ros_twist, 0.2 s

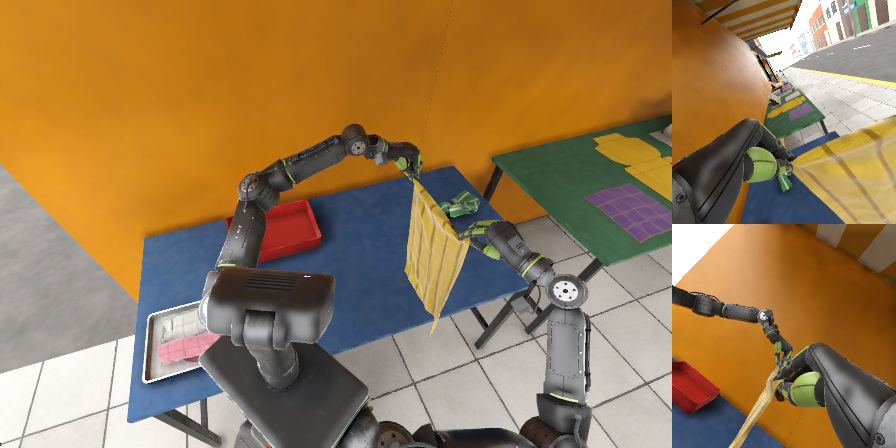R 521 -125 1305, 20 75 -63, 18 61 77, 0, tips 15 50 122, 24 56 127, 2 49 126, -12 47 122, -28 49 109. L 649 98 1300, 22 -36 -91, -83 42 -37, 0, tips 13 -42 125, 22 -51 126, 6 -52 126, -13 -47 122, -28 -49 110. Base. Camera -52 -202 1909, 51 44 -74, 64 -77 -2

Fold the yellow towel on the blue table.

right_twist: {linear: {x: -0.002, y: 0.003, z: -0.071}, angular: {x: 0.00, y: 0.00, z: 0.00}}
right_gripper: {position: 0.000}
right_thumb: {thumb_x: 0.000, thumb_y: 0.000, thumb_z: 0.000}
right_index: {index_x: 0.000, index_y: 0.000, index_z: 0.000}
right_middle: {middle_x: 0.000, middle_y: 0.000, middle_z: 0.000}
right_ring: {ring_x: 0.000, ring_y: 0.000, ring_z: 0.000}
right_little: {little_x: 0.000, little_y: 0.000, little_z: 0.000}
left_twist: {linear: {x: -0.002, y: 0.001, z: -0.070}, angular: {x: 0.00, y: 0.00, z: 0.00}}
left_gripper: {position: 0.000}
left_thumb: {thumb_x: 0.000, thumb_y: 0.000, thumb_z: 0.000}
left_index: {index_x: 0.000, index_y: 0.000, index_z: 0.000}
left_middle: {middle_x: 0.000, middle_y: 0.000, middle_z: 0.000}
left_ring: {ring_x: 0.000, ring_y: 0.000, ring_z: 0.000}
left_little: {little_x: 0.000, little_y: 0.000, little_z: 0.000}
cmd_vel: {linear: {x: 0.000, y: 0.000}, angular: {z: 0.00}}
